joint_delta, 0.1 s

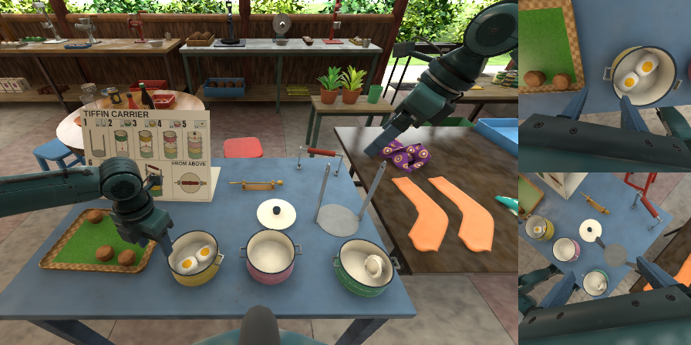R joints 102 59 -84 97 103 -82 -11, 508 -249 1150, 24 31 -92, 78 -63 -1, 110. L joints 83 57 -100 114 80 -78 39, 401 242 921, -1 1 -100, -33 -94 0, 58. Torso joints 448. Base. Head 0 40. Camera 114 0 1385, 77 0 -64, 0 -100 0

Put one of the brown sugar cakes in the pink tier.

L493533506487501502547500 B500500500 E500500
